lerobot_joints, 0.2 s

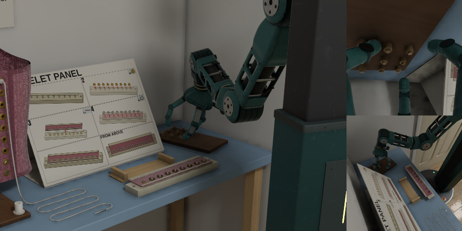R joints -1 26 86 -14 -92 -109, 572 43 794, 11 41 -91, -40 85 33, 76, tips 0 -46 152, 40 23 153, -41 23 153. Torso joints 617. Base. Camera -1028 729 1391, 88 -36 -30, -37 -93 3
{"j1.pos": -1.3, "j2.pos": 26.1, "j3.pos": 86.0, "j4.pos": -14.2, "j5.pos": -91.5, "j6.pos": -108.7, "grip.pos": 52, "thumb_x.pos": 0.0, "thumb_y.pos": -46.2, "thumb_z.pos": 152.3, "index_x.pos": 40.2, "index_y.pos": 23.2, "index_z.pos": 152.7, "middle_x.pos": -40.6, "middle_y.pos": 23.5, "middle_z.pos": 152.8, "t1.pos": 616.9, "forward.pos": 0.0, "left.pos": 0.0, "turn_left.pos": 0.0}

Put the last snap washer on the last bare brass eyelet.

{"j1.pos": -0.3, "j2.pos": 25.2, "j3.pos": 87.5, "j4.pos": -13.8, "j5.pos": -92.0, "j6.pos": -109.7, "grip.pos": 51, "thumb_x.pos": 0.0, "thumb_y.pos": -46.4, "thumb_z.pos": 152.4, "index_x.pos": 40.6, "index_y.pos": 23.6, "index_z.pos": 152.9, "middle_x.pos": -40.6, "middle_y.pos": 23.4, "middle_z.pos": 152.8, "t1.pos": 616.9, "forward.pos": -0.2, "left.pos": -0.1, "turn_left.pos": 0.0}
